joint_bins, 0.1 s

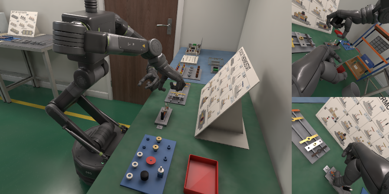R joints 112 54 -116 109 69 -50 47, 521 -218 93, -2 -3 -100, 95 30 -3, 30, tips 16 15 109, 16 76 108, 6 44 75, -10 41 66, -21 39 60. L joints 53 27 -80 104 75 -10 60, 368 -153 70, -42 -88 -21, -90 43 0, 19, tips 15 -23 125, 15 -71 125, 6 -44 74, -10 -40 66, -21 -39 60. Torso joints 253. Base. Camera 628 -962 491, -25 83 -50, 95 30 1

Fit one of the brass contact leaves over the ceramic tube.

127 123 130 122 141 130 106 41 128 130 128 128 126 128 128 128 128 128 128 128 128 128 128 128 128 128 128 128 128 128 52 128 128 128 128 128 128 128 128 128 128 128 128 128 128 128 128 128 128 128
